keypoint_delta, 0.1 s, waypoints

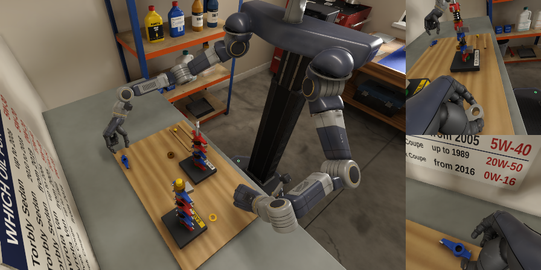R -354 733 627, 29 88 -37, -79 0 -61, 24, tips 15 19 124, 15 74 125, 6 43 74, -10 40 66, -22 40 59. L 178 727 398, 25 88 39, 84 0 -54, 11, tips 15 -29 124, 16 -66 125, 7 -44 65, -10 -41 58, -22 -40 53. Base. Camera 808, 1 72 70, 100 -1 0

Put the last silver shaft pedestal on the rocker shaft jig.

R500500501503500502496500497t500500500i500500500m500501499l500500500 L486456517469500521483500501t502483495i502516495m500500498r500499498l500499499 B500500500
